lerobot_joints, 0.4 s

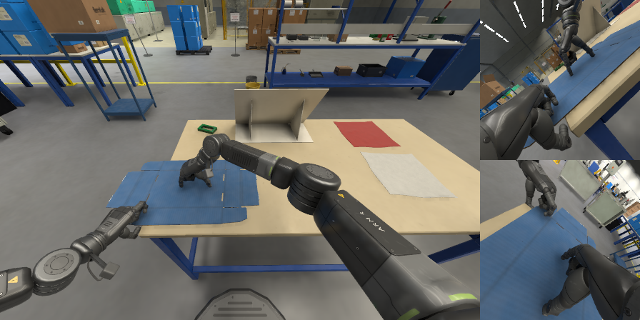R joints 78 -6 -80 52 92 -58 -41, 509 183 14, 1 2 -100, -1 100 2, 69, tips 15 -13 122, 15 100 125, 6 44 74, -10 40 66, -21 39 59. L joints 87 95 -130 128 -48 -28 120, 375 337 -6, 45 -12 -88, -86 22 -47, 26, tips 17 -18 107, 17 -76 108, 6 -44 74, -10 -40 67, -21 -39 60. Torso joints 239. Base. Head 0 39. Camera 119 2 531, 72 0 -70, 0 -100 0
{"right_j1.pos": 77.5, "right_j2.pos": -5.9, "right_j3.pos": -79.7, "right_j4.pos": 52.5, "right_j5.pos": 92.3, "right_j6.pos": -57.7, "right_j7.pos": -40.8, "right_grip.pos": 72, "right_thumb_x.pos": 15.0, "right_thumb_y.pos": -12.5, "right_thumb_z.pos": 122.2, "right_index_x.pos": 15.3, "right_index_y.pos": 100.2, "right_index_z.pos": 125.2, "right_middle_x.pos": 5.9, "right_middle_y.pos": 43.6, "right_middle_z.pos": 74.2, "right_ring_x.pos": -9.9, "right_ring_y.pos": 40.1, "right_ring_z.pos": 66.4, "right_little_x.pos": -21.4, "right_little_y.pos": 39.5, "right_little_z.pos": 59.2, "left_j1.pos": 86.9, "left_j2.pos": 95.0, "left_j3.pos": -129.7, "left_j4.pos": 128.4, "left_j5.pos": -48.4, "left_j6.pos": -28.0, "left_j7.pos": 120.1, "left_grip.pos": 28, "left_thumb_x.pos": 16.7, "left_thumb_y.pos": -18.1, "left_thumb_z.pos": 106.7, "left_index_x.pos": 16.5, "left_index_y.pos": -75.5, "left_index_z.pos": 107.8, "left_middle_x.pos": 6.3, "left_middle_y.pos": -43.6, "left_middle_z.pos": 74.4, "left_ring_x.pos": -10.1, "left_ring_y.pos": -39.8, "left_ring_z.pos": 66.5, "left_little_x.pos": -21.3, "left_little_y.pos": -39.0, "left_little_z.pos": 59.6, "t1.pos": 239.1, "forward.pos": 0.0, "left.pos": 0.0, "turn_left.pos": 0.0, "pan.pos": 0.0, "tilt.pos": 39.1}

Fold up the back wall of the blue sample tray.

{"right_j1.pos": 76.7, "right_j2.pos": -6.4, "right_j3.pos": -80.4, "right_j4.pos": 51.3, "right_j5.pos": 92.0, "right_j6.pos": -57.7, "right_j7.pos": -41.6, "right_grip.pos": 57, "right_thumb_x.pos": 14.8, "right_thumb_y.pos": -7.0, "right_thumb_z.pos": 123.2, "right_index_x.pos": 16.4, "right_index_y.pos": 91.7, "right_index_z.pos": 127.1, "right_middle_x.pos": 5.8, "right_middle_y.pos": 43.7, "right_middle_z.pos": 74.2, "right_ring_x.pos": -9.9, "right_ring_y.pos": 40.1, "right_ring_z.pos": 66.6, "right_little_x.pos": -21.2, "right_little_y.pos": 39.5, "right_little_z.pos": 59.1, "left_j1.pos": 87.3, "left_j2.pos": 92.3, "left_j3.pos": -128.4, "left_j4.pos": 126.2, "left_j5.pos": -45.7, "left_j6.pos": -27.8, "left_j7.pos": 119.8, "left_grip.pos": 28, "left_thumb_x.pos": 16.2, "left_thumb_y.pos": -17.3, "left_thumb_z.pos": 106.4, "left_index_x.pos": 16.1, "left_index_y.pos": -75.9, "left_index_z.pos": 107.3, "left_middle_x.pos": 6.3, "left_middle_y.pos": -43.6, "left_middle_z.pos": 74.6, "left_ring_x.pos": -10.3, "left_ring_y.pos": -40.0, "left_ring_z.pos": 65.8, "left_little_x.pos": -21.1, "left_little_y.pos": -39.1, "left_little_z.pos": 59.0, "t1.pos": 238.4, "forward.pos": -0.1, "left.pos": 0.1, "turn_left.pos": 0.0, "pan.pos": 0.0, "tilt.pos": 39.0}
